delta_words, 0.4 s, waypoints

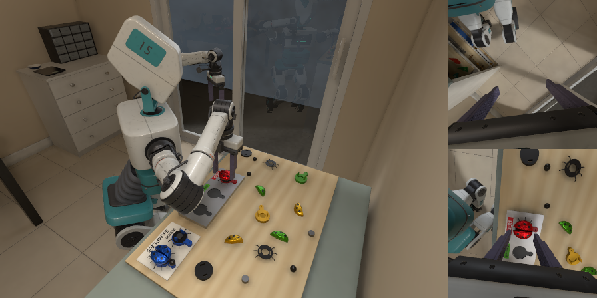R -4 603 694, 0 100 0, 86 0 -51, 62. L -47 583 1255, 0 100 0, -42 0 91, 128. Base. Camera 672, 0 58 81, 100 1 0

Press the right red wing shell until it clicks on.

R left 3 up 6 near 9 ccw 1 close 40 L right 0 B500500500
